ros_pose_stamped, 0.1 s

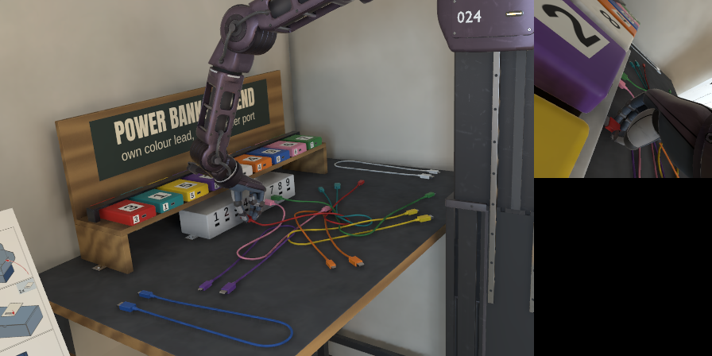R 51 -547 869, -3 0 -100, -98 19 3, 8, tips 13 28 104, 21 50 105, 5 47 105, -9 36 47, -18 35 42. Base. Camera 996 246 1322, -76 -59 -29, -59 80 -9
pose: {position: {x: 0.0509, y: -0.5469, z: 0.8691}, orientation: {x: 0.635, y: -0.772, z: -0.011, w: 0.012}}
gripper: {position: 0.0078}
thumb: {thumb_x: 0.0129, thumb_y: 0.0281, thumb_z: 0.1044}
index: {index_x: 0.0206, index_y: 0.0503, index_z: 0.1052}
middle: {middle_x: 0.0053, middle_y: 0.0466, middle_z: 0.1049}
ring: {ring_x: -0.0089, ring_y: 0.0363, ring_z: 0.0466}
little: {little_x: -0.0185, little_y: 0.0354, little_z: 0.0424}
base: {forward: 0.0000, left: 0.0000, turn_left: 0.000}

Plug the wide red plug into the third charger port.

pose: {position: {x: 0.0515, y: -0.5510, z: 0.8693}, orientation: {x: 0.634, y: -0.773, z: -0.013, w: 0.011}}
gripper: {position: 0.0000}
thumb: {thumb_x: 0.0166, thumb_y: 0.0419, thumb_z: 0.1001}
index: {index_x: 0.0180, index_y: 0.0385, index_z: 0.1004}
middle: {middle_x: 0.0052, middle_y: 0.0446, middle_z: 0.1039}
ring: {ring_x: -0.0091, ring_y: 0.0365, ring_z: 0.0464}
little: {little_x: -0.0181, little_y: 0.0354, little_z: 0.0424}
base: {forward: -0.0001, left: 0.0001, turn_left: 0.000}
